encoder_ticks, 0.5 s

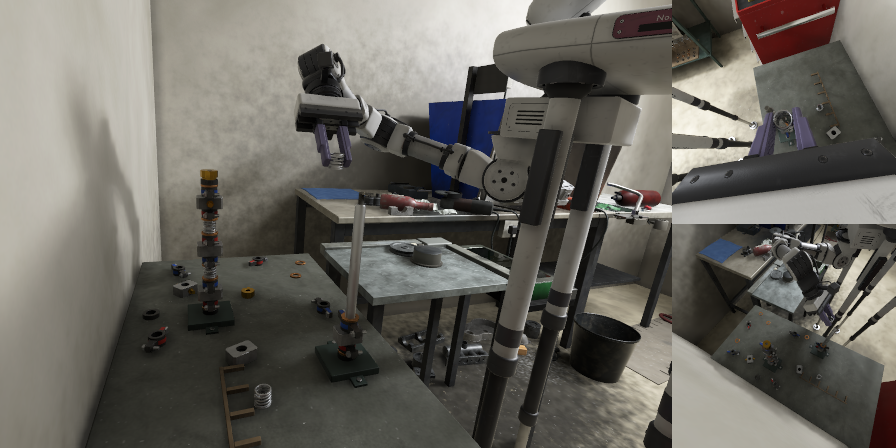R joints -11 101 -71 99 -46 72 -41, 324 491 1122, -64 30 -71, 42 91 0, 24. Torso joints 605. Base. Camera -127 906 1167, 70 -67 -25, -67 -74 8
1922,3201,1246,3179,1521,2870,1586,24,605,0,0,2048

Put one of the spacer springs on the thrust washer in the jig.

1865,3214,1223,3220,1521,2815,1610,0,604,0,0,2048
